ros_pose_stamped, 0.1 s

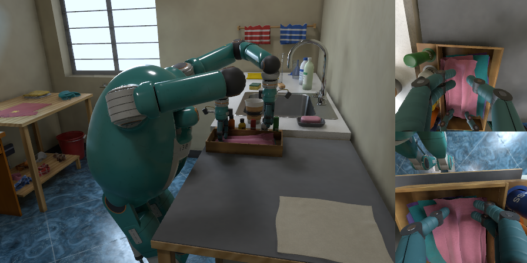R 227 220 29, -1 2 -100, -5 100 2, 41, tips 0 -30 145, 12 31 147, -12 26 146. L 421 232 107, 0 1 -100, 5 -100 -1, 19, tips 0 19 146, 12 -18 147, -12 -17 146. Base. Camera 516 -1000 524, -29 89 -35, 95 30 -4
right_pose: {position: {x: 0.2274, y: 0.2204, z: 0.0292}, orientation: {x: 0.027, y: -1.000, z: -0.008, w: 0.004}}
right_gripper: {position: 0.0415}
right_thumb: {thumb_x: 0.0000, thumb_y: -0.0304, thumb_z: 0.1450}
right_index: {index_x: 0.0115, index_y: 0.0305, index_z: 0.1470}
right_middle: {middle_x: -0.0115, middle_y: 0.0259, middle_z: 0.1465}
left_pose: {position: {x: 0.4205, y: 0.2321, z: 0.1071}, orientation: {x: -1.000, y: -0.027, z: -0.002, w: 0.003}}
left_gripper: {position: 0.0190}
left_thumb: {thumb_x: 0.0000, thumb_y: 0.0186, thumb_z: 0.1457}
left_index: {index_x: 0.0115, index_y: -0.0176, index_z: 0.1467}
left_middle: {middle_x: -0.0115, middle_y: -0.0173, middle_z: 0.1464}
base: {forward: 0.0000, left: 0.0000, turn_left: 0.000}

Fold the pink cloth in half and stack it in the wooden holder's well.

right_pose: {position: {x: 0.2273, y: 0.2164, z: 0.0262}, orientation: {x: 0.027, y: -1.000, z: -0.009, w: 0.004}}
right_gripper: {position: 0.0496}
right_thumb: {thumb_x: 0.0000, thumb_y: -0.0379, thumb_z: 0.1460}
right_index: {index_x: 0.0115, index_y: 0.0285, index_z: 0.1460}
right_middle: {middle_x: -0.0115, middle_y: 0.0289, middle_z: 0.1465}
left_pose: {position: {x: 0.4207, y: 0.2320, z: 0.1071}, orientation: {x: -1.000, y: -0.027, z: -0.002, w: 0.004}}
left_thumb: {thumb_x: 0.0000, thumb_y: 0.0187, thumb_z: 0.1451}
left_index: {index_x: 0.0115, index_y: -0.0175, index_z: 0.1467}
base: {forward: 0.0000, left: -0.0001, turn_left: 0.000}
